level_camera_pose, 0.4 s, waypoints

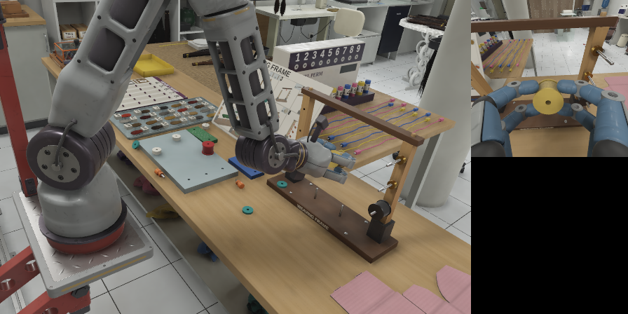R 270 428 744, 77 35 54, 57 1 -82, 23, tips 19 -21 130, 18 18 130, -18 16 130, -18 -19 131. Base. Camera 648, 4 51 86, 100 -8 0
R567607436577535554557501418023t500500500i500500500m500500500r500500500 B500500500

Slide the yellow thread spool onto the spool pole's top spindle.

R576600411580502559559499420009i500497499m500498499r500506498
